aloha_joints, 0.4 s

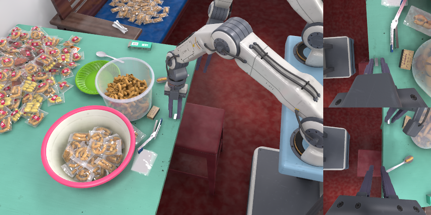R joints 18 43 122 62 26 15, 661 -211 823, 16 36 -92, 99 -7 14, 21. L joints -30 65 78 -21 48 137, 725 1 765, -1 31 -95, 100 3 0, 20. Torso joints 704. Camera 534 737 1825, 19 -57 -80, -97 -25 -5
[-0.523, 1.140, 1.360, -0.358, 0.841, 2.391, 0.25, 0.319, 0.755, 2.124, 1.090, 0.457, 0.262, 0.26, 0.704]

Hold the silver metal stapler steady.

[-0.523, 1.135, 1.367, -0.358, 0.838, 2.391, 0.15, 0.319, 0.755, 2.124, 1.088, 0.457, 0.263, 0.26, 0.704]
